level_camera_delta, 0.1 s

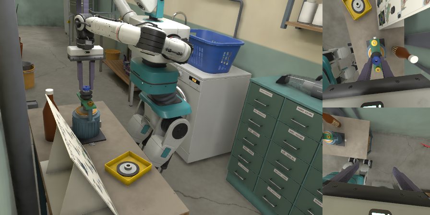R -389 227 1462, 0 100 0, -48 0 88, 128. L -264 432 1038, 1 100 0, -87 1 -50, 31. Base. Camera 1432, 5 43 90, 99 -11 0

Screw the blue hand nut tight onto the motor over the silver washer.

R500500500 L500500500500512500469
